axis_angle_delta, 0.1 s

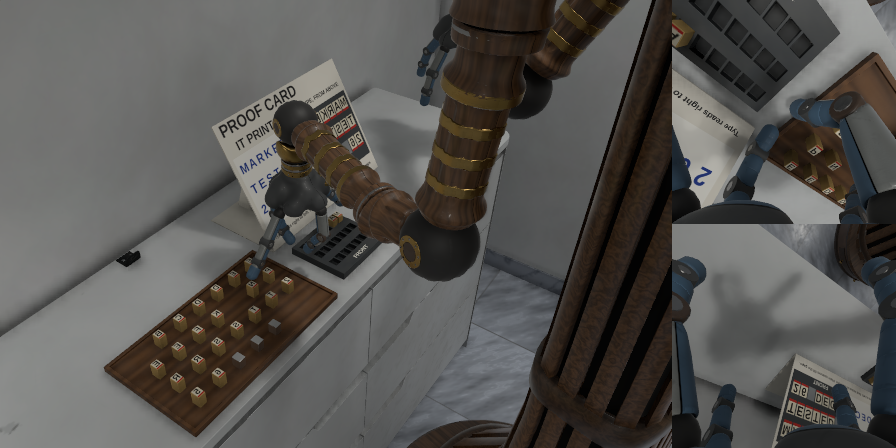R 569 -350 1122, 0 0 -100, 0 100 0, 195, tips 0 -110 179, 109 0 179, 0 109 179, -109 0 179. L 512 195 963, 1 0 -100, -98 -20 -1, 26, tips 0 23 178, 146 0 157, 0 -23 179, -144 0 159. Camera -300 833 1826, 58 -53 -62, -67 -74 1

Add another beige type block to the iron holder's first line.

right position: 0.0 0.0 0.0; rotation: -0.16 -0.93 0.33 0.1
left position: -1.6 5.1 0.0; rotation: -0.07 0.99 0.08 0.2; gripper: 2.5; index: -0.1 0.0 0.0; middle: 0.0 0.0 0.0; ring: -0.2 0.0 -0.2
